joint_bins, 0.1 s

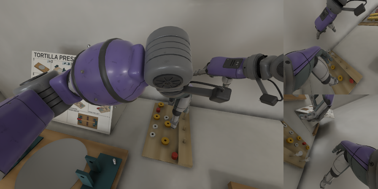R joints 131 51 -103 99 91 -24 -34, 638 -114 210, 64 5 -77, 22 94 24, 72, tips 15 -12 123, 15 105 124, 6 43 75, -10 40 66. L joints 106 25 -65 122 55 -101 70, 458 -14 182, -1 -2 -100, -96 26 1, 60, tips 15 -9 124, 24 -84 125, 6 -84 125, -10 -40 66. Torso joints 413. Base. Camera 177 22 448, 78 20 -59, 25 -97 0

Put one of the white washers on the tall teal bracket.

127 129 130 124 144 111 120 191 128 128 128 128 128 128 128 128 128 128 128 128 128 128 128 128 128 128 128 162 128 128 128 128 128 128 128 128 128 128 128 128 128 128 128 128
